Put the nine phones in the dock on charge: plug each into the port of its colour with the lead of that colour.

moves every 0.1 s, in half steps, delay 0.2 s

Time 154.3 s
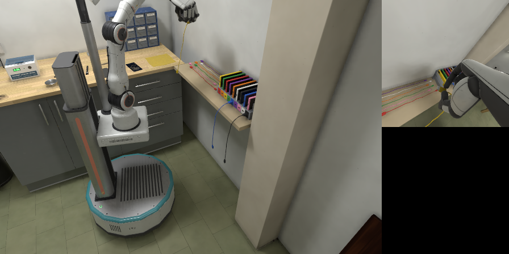C538 R495613635513598513589494455001t524550655i526581657m509564589r486561580l469559572e405603563

R537558385496540500500
R539570392496536500500
R544586400496532500500
R545598408496528500500
R547610416498526500500
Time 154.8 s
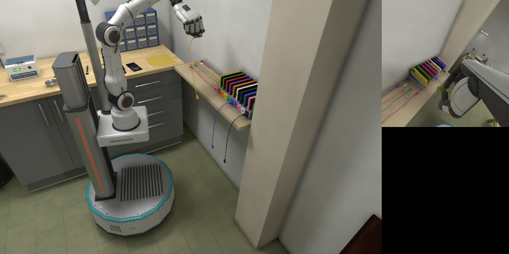C538 R506626604515599508567496426001t524550655i526581657m509564589r486561580l469559572e400603555

R548620424498522498500
R549624434498518498500
R548622444500516498500
R546618454500514498500
R543612462498512498500
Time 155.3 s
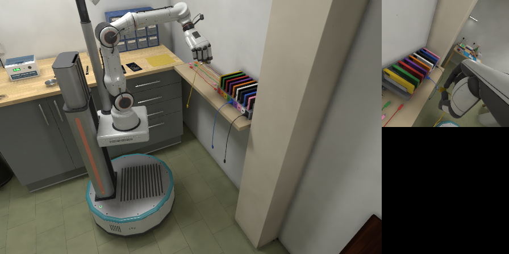C538 R519656583516599505550496414001t524550655i526581657m509564589r486561580l469559572e399603554

R542606469498510498500
R538596477500508498500
R533582485500506498500
R529572492500504498500
R524558498
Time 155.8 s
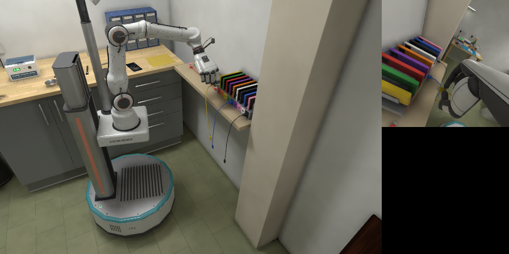C538 R531685575516599504542496409001t524550655i526581657m509564589r486561580l469559572e410603559

R518546503
R514536505
R512528505
R508518503
R502510502
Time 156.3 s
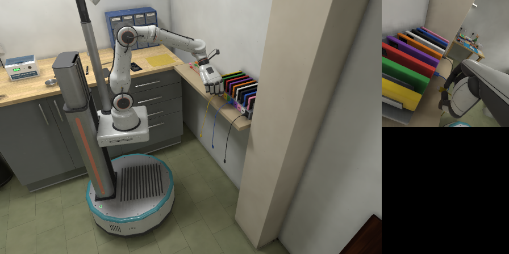C538 R537700575517599503540496408001t524550655i526581657m509564589r486561580l469559572e419605562

R500502500
hold
hold
hold
R498498498500502500500
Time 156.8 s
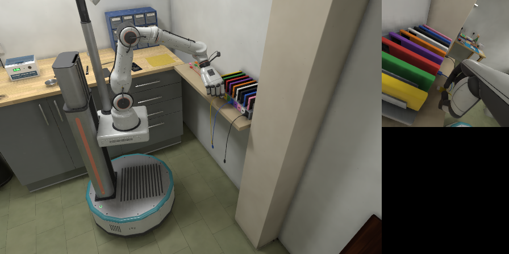C538 R539702575517598503540496408001t524550655i526581657m509564589r486561580l469559572e421606563

hold
hold
hold
hold
hold
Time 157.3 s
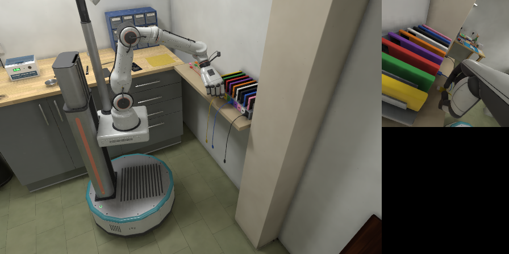C538 R539702575517598503539496408001t524550655i526581657m509564589r486561580l469559572e421606563

hold
hold
hold
hold
hold
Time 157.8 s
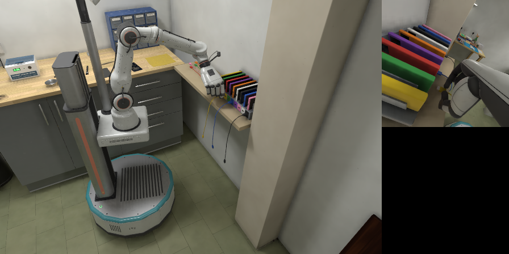C538 R539702575517599503539496408001t524550655i526581657m509564589r486561580l469559572e421606563

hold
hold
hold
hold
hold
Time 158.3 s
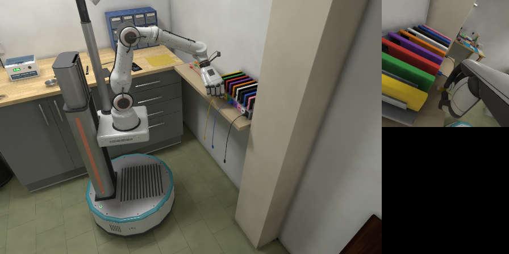C538 R539702575517599503539496408001t524550655i526581657m509564589r486561580l469559572e421606563

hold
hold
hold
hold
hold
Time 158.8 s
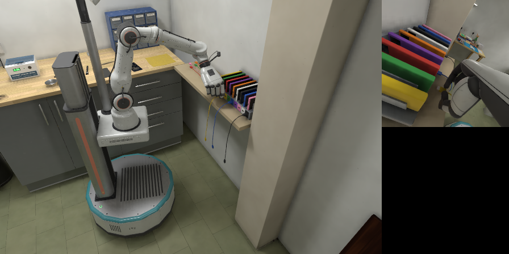C538 R539702575517599503539496408001t524550655i526581657m509564589r486561580l469559572e421606563

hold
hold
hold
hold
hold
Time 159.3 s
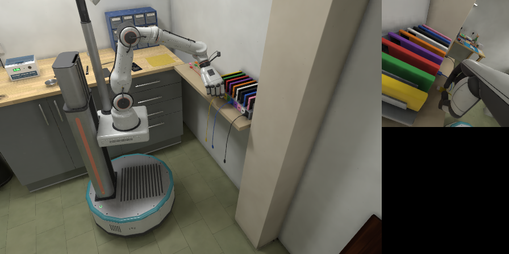C538 R539702575517599503539496408001t524550655i526581657m509564589r486561580l469559572e421606563

R504502502
R510506503500500502500
R515508507
R519510507502500502500
R517508507502500502500
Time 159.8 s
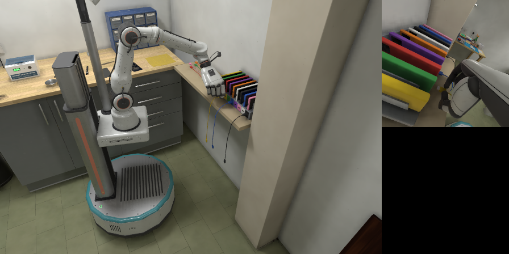C538 R540703576516599503539496408001t524550655i526581657m509564589r486561580l469559572e423606564

R512504505
R508498503
R504498502
hold
R500498500
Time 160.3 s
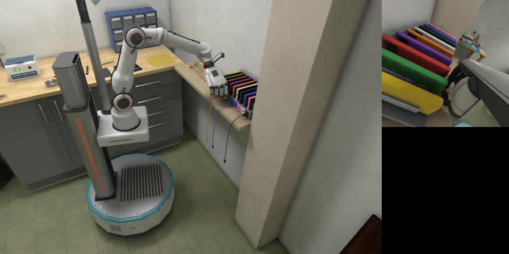C538 R544705578515599504539497408001t524550655i526581657m509564589r486561580l469559572e428608566

hold
hold
hold
hold
hold
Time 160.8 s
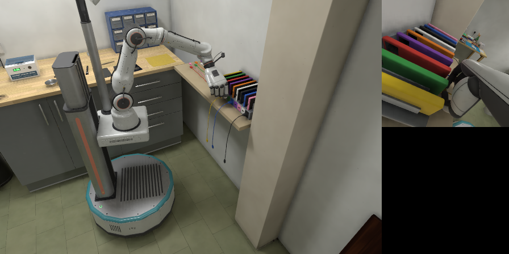C538 R544705578515599504539498408001t524550655i526581657m509564589r486561580l469559572e428608566

hold
R500498500
hold
hold
hold
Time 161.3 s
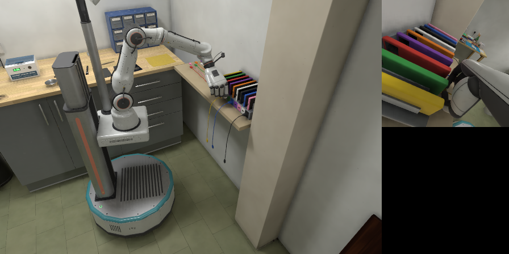C538 R544705578515599504539498408001t524550655i526581657m509564589r486561580l469559572e428608566

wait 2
R502498502t503514494i502487494r499501499
Ri502487493
R504498502t504515493i503486492
Rr500500499
R506498502
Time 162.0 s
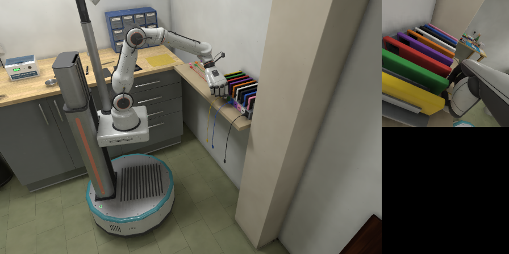C538 R544705578515599504539498408001t524551655i525582658m509564589r485561580l469559572e428608566

hold
hold
hold
hold
hold
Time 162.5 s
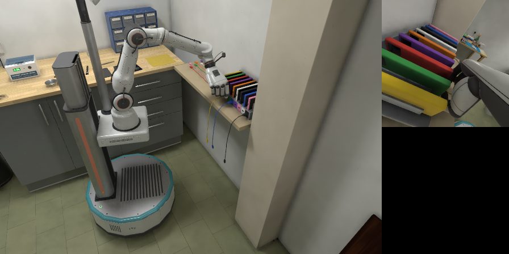C538 R545705579515599504539498408001t525550655i526581657m509564589r485561579l469559572e429609566

hold
hold
R498498498t503517492i503484491
Ri503483490
hold
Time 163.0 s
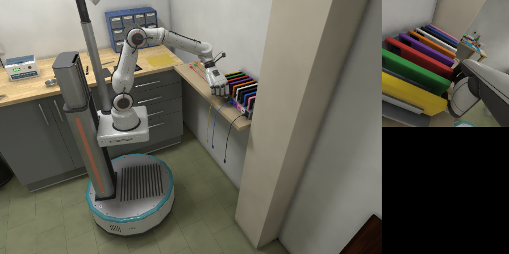C538 R545705579515599504539497408001t525550655i526581657m509564589r485561579l469559572e429609566

hold
R500498498
R502498498
R504498500
R506498502
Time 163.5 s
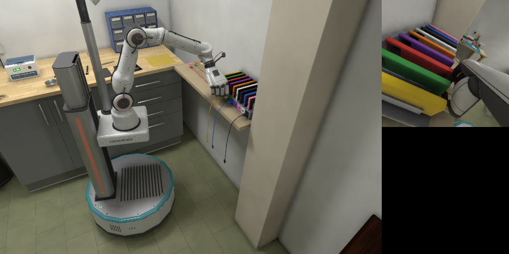C538 R545705578515599504539497408001t525550656i526581657m509564589r485561579l469559572e429608566

R506498502
R506498502
hold
hold
Rt504518490i503484491
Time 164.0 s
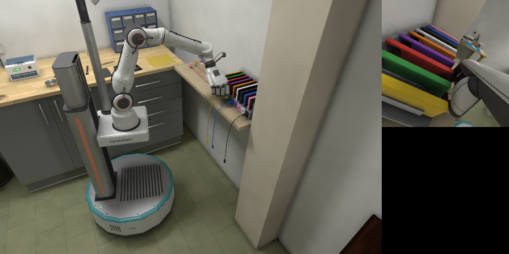C538 R546705579515599504539498408001t523550656i526581657m509564589r485561579l469559572e429609567

Rt505518490
hold
hold
R504500502
hold
